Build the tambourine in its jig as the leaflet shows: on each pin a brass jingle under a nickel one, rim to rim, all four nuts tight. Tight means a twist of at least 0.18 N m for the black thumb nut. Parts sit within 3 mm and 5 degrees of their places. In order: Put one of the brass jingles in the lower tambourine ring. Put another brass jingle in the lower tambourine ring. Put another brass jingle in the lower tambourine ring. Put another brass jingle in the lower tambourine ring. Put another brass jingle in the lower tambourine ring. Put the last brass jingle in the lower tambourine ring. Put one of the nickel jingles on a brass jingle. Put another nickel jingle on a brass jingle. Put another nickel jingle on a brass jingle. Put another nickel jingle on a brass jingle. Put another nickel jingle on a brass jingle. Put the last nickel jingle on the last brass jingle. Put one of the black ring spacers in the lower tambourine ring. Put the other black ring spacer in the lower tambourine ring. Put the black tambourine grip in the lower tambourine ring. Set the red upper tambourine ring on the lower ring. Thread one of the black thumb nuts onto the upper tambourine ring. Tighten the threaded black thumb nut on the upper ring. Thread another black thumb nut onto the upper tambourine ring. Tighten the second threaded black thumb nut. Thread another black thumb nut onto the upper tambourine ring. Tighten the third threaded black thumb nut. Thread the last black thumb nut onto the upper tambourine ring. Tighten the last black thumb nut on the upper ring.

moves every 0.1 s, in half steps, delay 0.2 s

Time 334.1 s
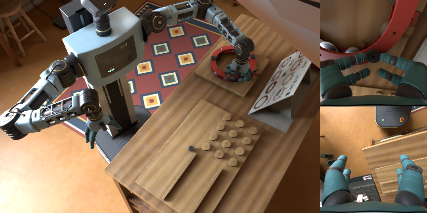C554 R422757406500600500579500561112t519434631i519566631m481566631r481434631e347722403 L576797502500600501584501445021t519518609i519481609m481485607r481516608e533731568

hold
hold
hold
Li500502499
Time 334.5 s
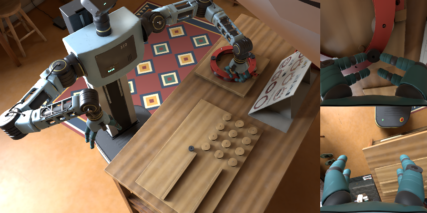C554 R422757406500600500579500561112t519434631i519566631m481566631r481434631e347722403 L575797503500600501564501423021t519518609i519481609m481485607r481516608e533730569

Lt500499500i500501500
Lt500501500i500499500m500499500r500501500
Lt500503500i500497500m500497500r500504500
Lt500505500i500495500m500494500r500506500
Lt500506501i500495501m500492501r500507501
Li500497500m500493501r500506501
Lt500502500m500495501r500504501
